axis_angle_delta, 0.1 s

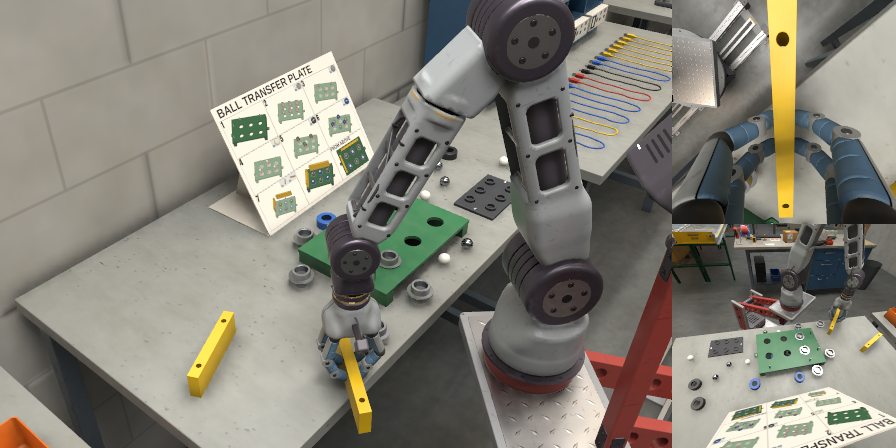R 621 30 36, -1 0 -100, 99 16 -1, 13, tips 19 -14 146, 18 15 146, -18 15 146, -18 -14 146. Base. Camera 692 813 892, -5 -81 -58, -100 5 1

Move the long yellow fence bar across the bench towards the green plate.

position: 0.0 0.0 0.0; gripper: 0.8; thumb: 0.0 -0.1 0.1; ring: 0.0 0.0 0.0
base: 0.0 0.0 0.0
